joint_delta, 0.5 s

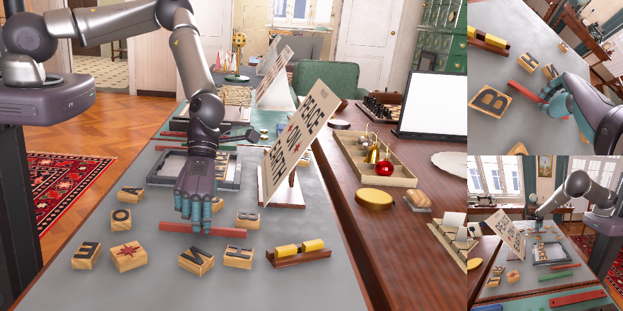R joints -25 78 -58 97 45 27 54, 505 -237 21, 0 0 -100, -3 -100 0, 7, tips 15 35 125, 24 57 126, 6 57 126, -10 40 66, -21 39 59. Torso joints 728. Base. Camera 579 -901 434, -3 93 -36, 100 5 5

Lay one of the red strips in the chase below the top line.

R489469486519487506483493t501510497i499494498m500495498r500500495l500500495 B500500500
